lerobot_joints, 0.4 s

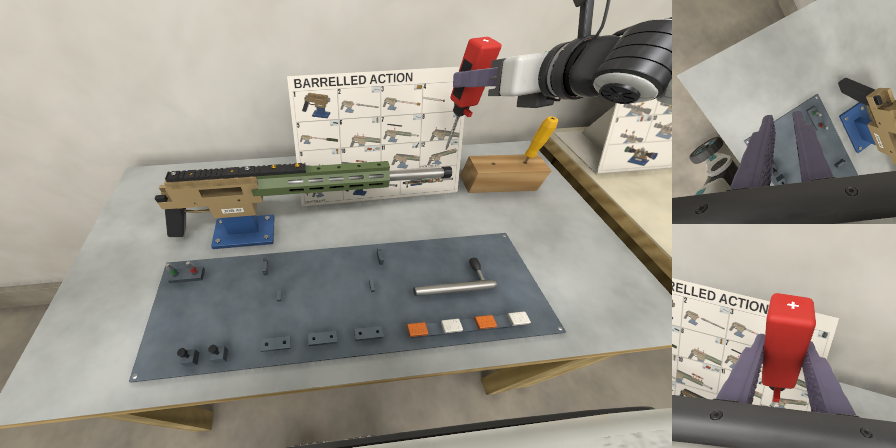R joints 104 69 -104 107 49 -35 -128, 655 -313 1108, 89 17 -43, 18 -98 0, 42. L joints 108 96 -82 130 95 -95 -76, 352 400 1064, 31 0 -95, 89 -34 29, 22. Torso joints 379. Base. Head -6 51. Camera 146 -8 1342, 63 -6 -78, -10 -99 0
{"right_j1.pos": 104.2, "right_j2.pos": 69.1, "right_j3.pos": -104.0, "right_j4.pos": 107.4, "right_j5.pos": 49.0, "right_j6.pos": -34.8, "right_j7.pos": -127.5, "right_grip.pos": 33, "left_j1.pos": 107.6, "left_j2.pos": 96.5, "left_j3.pos": -82.3, "left_j4.pos": 130.4, "left_j5.pos": 94.7, "left_j6.pos": -95.3, "left_j7.pos": -75.9, "left_grip.pos": 17, "t1.pos": 378.9, "forward.pos": 0.0, "left.pos": 0.0, "turn_left.pos": 0.0, "pan.pos": -5.9, "tilt.pos": 50.9}

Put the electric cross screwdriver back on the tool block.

{"right_j1.pos": 99.6, "right_j2.pos": 72.1, "right_j3.pos": -103.9, "right_j4.pos": 96.2, "right_j5.pos": 47.4, "right_j6.pos": -30.0, "right_j7.pos": -128.5, "right_grip.pos": 25, "left_j1.pos": 107.5, "left_j2.pos": 96.5, "left_j3.pos": -82.4, "left_j4.pos": 130.5, "left_j5.pos": 94.7, "left_j6.pos": -95.2, "left_j7.pos": -75.9, "left_grip.pos": 17, "t1.pos": 379.1, "forward.pos": 0.0, "left.pos": 0.0, "turn_left.pos": 0.0, "pan.pos": -5.9, "tilt.pos": 50.9}
